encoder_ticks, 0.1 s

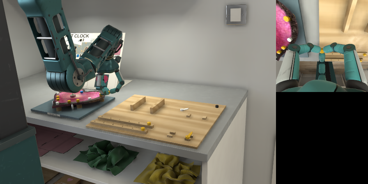R joints -7 5 109 33 -91 128, 425 101 942, -1 -1 -100, -40 -92 1, 9, tips 0 -13 136, 11 6 136, -11 7 136. Torso joints 800. Base. Camera -411 -641 1314, 77 55 -32, 56 -82 -7
1971,2110,3285,2428,1009,3506,9,0,-13,136,11,6,136,-11,7,136,800,0,0,2048

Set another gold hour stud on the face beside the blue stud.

1885,2183,3178,2401,1078,3551,0,0,-12,135,9,5,134,-8,5,133,800,0,0,2048
